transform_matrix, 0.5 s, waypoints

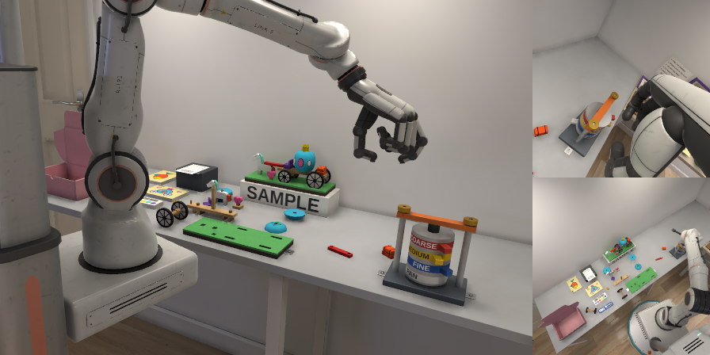R 502 -377 291, 4 -6 -100, 35 -93 7, 26, tips 23 33 155, 24 100 156, 9 62 105, -14 57 93, -31 55 84. Base. Camera -429 -768 532, 75 59 -28, 63 -78 5
matrix: 0.934 0.354 0.039 0.502 0.356 -0.933 -0.056 -0.377 0.017 0.067 -0.998 0.291; gripper: 0.026; thumb: 0.023 0.033 0.155; index: 0.024 0.100 0.156; middle: 0.009 0.062 0.105; ring: -0.014 0.057 0.093; little: -0.031 0.055 0.084
base: 0.000 0.000 0.000

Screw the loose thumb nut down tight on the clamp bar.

done
